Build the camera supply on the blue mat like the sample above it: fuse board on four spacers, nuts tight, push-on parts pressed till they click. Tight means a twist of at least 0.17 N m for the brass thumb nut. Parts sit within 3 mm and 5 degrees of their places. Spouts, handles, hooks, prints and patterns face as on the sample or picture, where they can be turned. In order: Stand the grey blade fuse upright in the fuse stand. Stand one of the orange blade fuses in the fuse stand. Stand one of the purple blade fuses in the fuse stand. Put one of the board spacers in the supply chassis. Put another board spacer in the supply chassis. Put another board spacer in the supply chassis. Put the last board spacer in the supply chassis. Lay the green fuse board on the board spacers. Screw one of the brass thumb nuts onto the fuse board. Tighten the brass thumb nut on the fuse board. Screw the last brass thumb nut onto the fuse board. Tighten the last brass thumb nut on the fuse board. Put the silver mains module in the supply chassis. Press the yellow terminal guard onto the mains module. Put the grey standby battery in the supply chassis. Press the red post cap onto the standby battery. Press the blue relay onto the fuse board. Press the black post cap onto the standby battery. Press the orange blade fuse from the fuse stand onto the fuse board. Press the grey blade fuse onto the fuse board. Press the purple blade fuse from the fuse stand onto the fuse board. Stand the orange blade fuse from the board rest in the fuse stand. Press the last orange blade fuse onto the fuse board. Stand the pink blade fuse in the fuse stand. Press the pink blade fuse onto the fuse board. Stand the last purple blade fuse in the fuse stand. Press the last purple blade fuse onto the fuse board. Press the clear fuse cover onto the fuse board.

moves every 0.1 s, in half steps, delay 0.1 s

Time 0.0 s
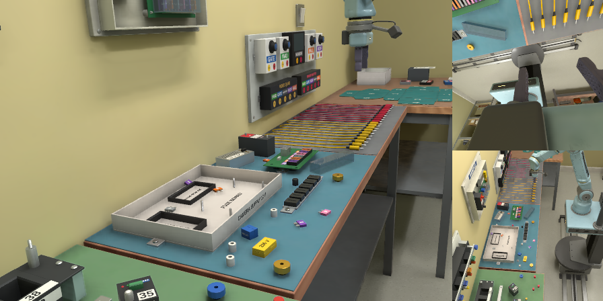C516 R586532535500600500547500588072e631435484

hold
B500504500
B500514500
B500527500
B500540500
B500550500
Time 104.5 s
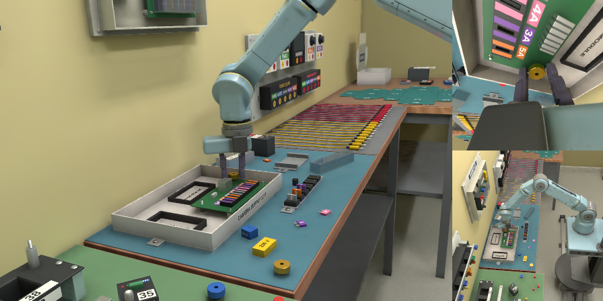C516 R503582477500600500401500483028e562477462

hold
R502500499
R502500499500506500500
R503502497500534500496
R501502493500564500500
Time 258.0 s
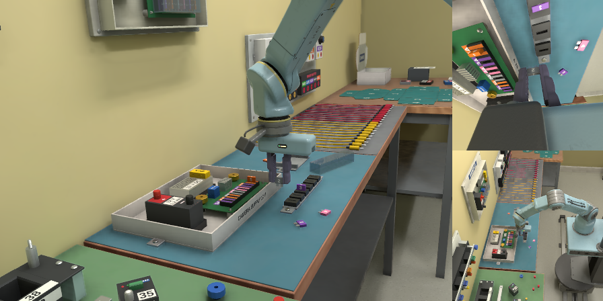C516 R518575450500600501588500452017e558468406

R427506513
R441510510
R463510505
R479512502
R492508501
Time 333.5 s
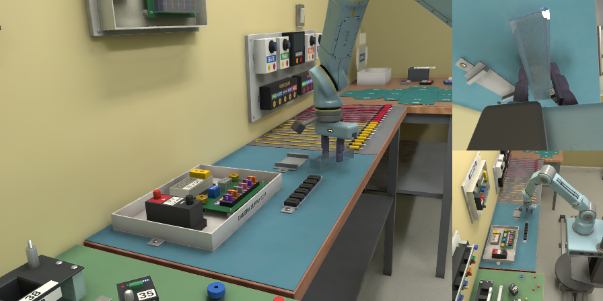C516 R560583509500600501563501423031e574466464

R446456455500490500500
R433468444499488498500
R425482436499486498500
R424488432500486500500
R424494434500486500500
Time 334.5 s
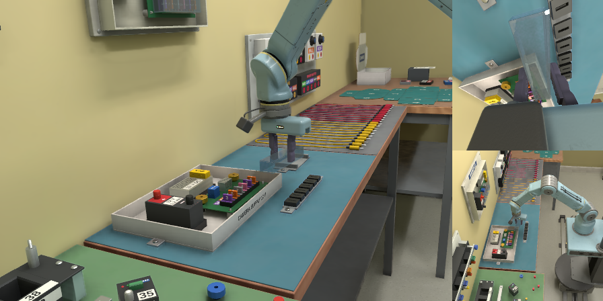C516 R522573477501600501580500440031e563464436

R427498435499486503500
R425498436501486502500
R434500441500488500500
R447504453500490500500
R466508471
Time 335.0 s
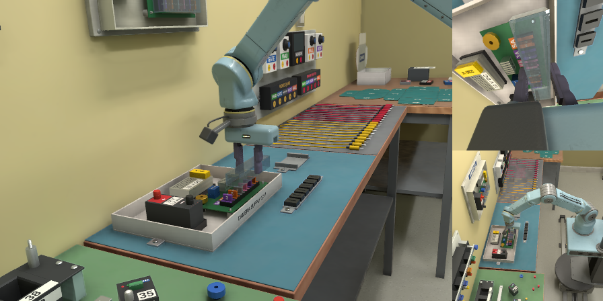C516 R503573460500600500587500450031e557470425

R480512484500496500500
R491508495
hold
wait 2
R503502501
R503504501500502500500
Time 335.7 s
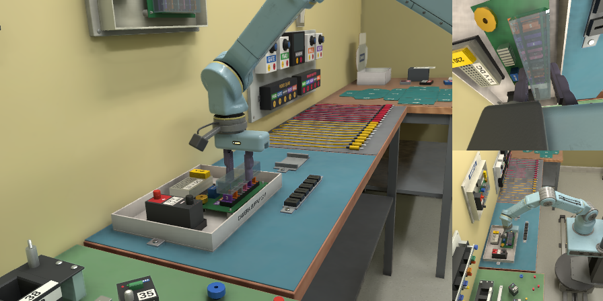C516 R499575457500600501588500452031e554474423

R500506500
R500510500
R500512500
R500512500
R500510500
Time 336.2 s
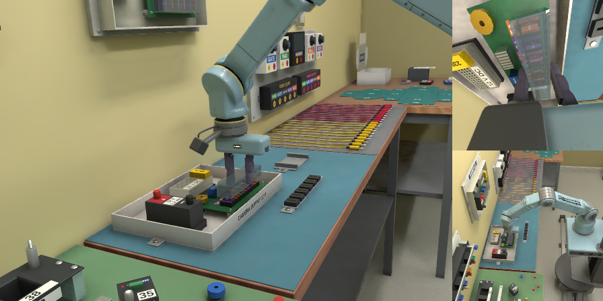C516 R499577457500600501588500452031e553475423

R500510500
R500512500
R500512500
R500512500
R500512500
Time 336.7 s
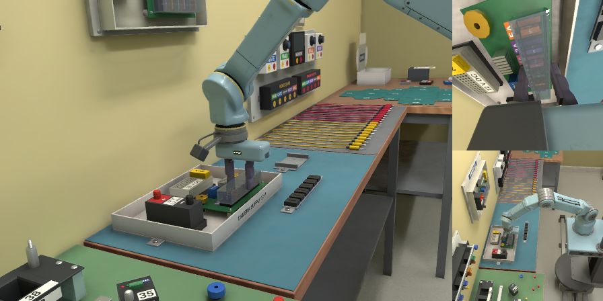C516 R499580457500600501588500452031e552476424

R500510500
hold
hold
R502502499502500499509
hold
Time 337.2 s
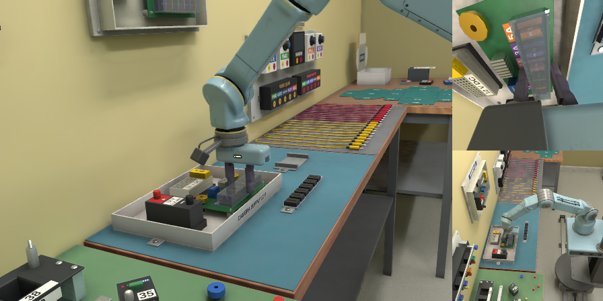C516 R499581457500600501588500452031e551477424

R500502500500500500500
hold
hold
hold
R498498501
R496494502
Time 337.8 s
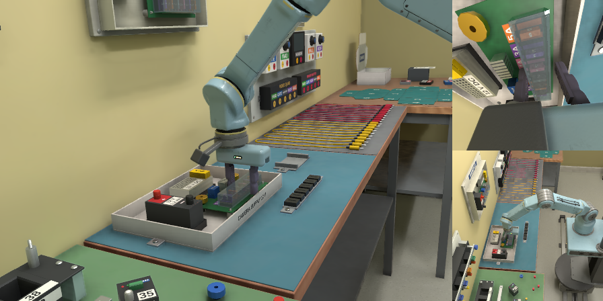C516 R499582457500600501588500452041e551477424

R496486502
R498476501
R500464500
R500454500
R503442497
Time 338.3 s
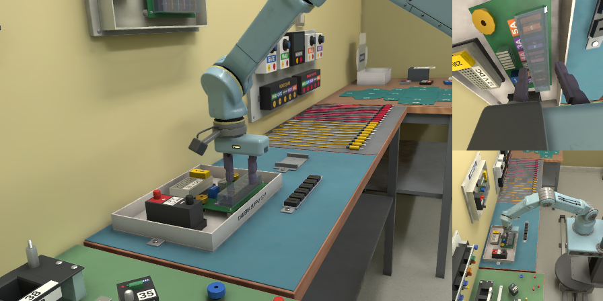C516 R499575457500600501587500452041e553475423

R506428489
R517422469
R529426451
R539444434
R546466424
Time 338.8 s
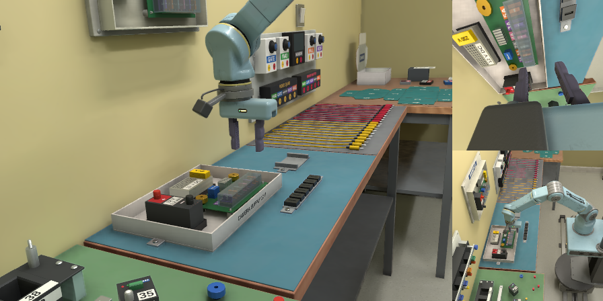C516 R503556449500600501587501452041e563463418

R543480427
R537486439
R526492459
R515496474
R506498489
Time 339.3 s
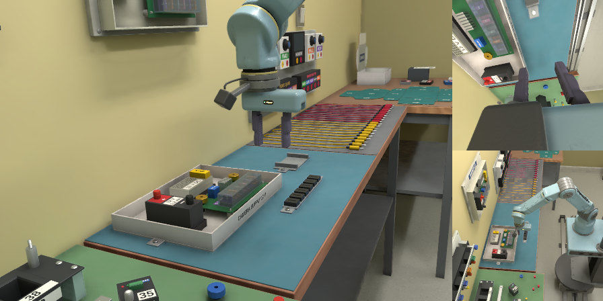C516 R513552433500600501587501452041e574453408

hold
hold
hold
R500500500
hold
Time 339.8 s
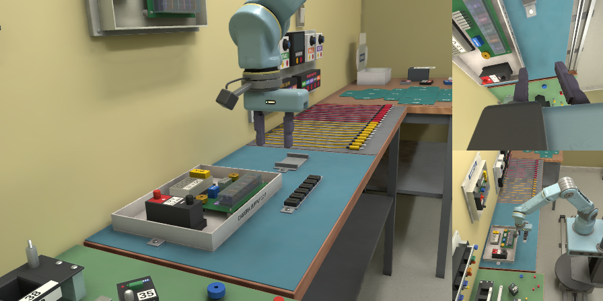C516 R514551432500600501587500451041e575453407

hold
hold
hold
hold
hold
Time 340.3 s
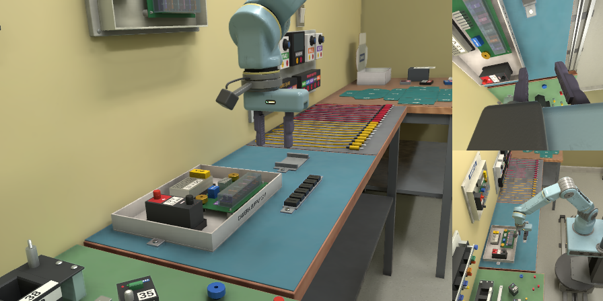C516 R514551432500600501587500452041e575452407

done
